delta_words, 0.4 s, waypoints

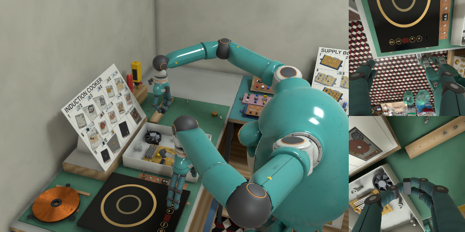R -55 848 1340, 0 100 1, 68 -1 73, 11, tips 0 -14 145, 12 14 147, -12 14 147. L 34 778 763, 1 100 1, 48 -1 88, 126, tips 0 75 145, 12 -74 147, -12 -74 147. Base. Camera 976, 0 55 83, 100 -1 0

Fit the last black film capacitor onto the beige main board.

R right 11 up 1 near 80 tipaway 1 ccw 39 close 11t500516493i500488495m500488496 L right 0 ccw 1 B499500500
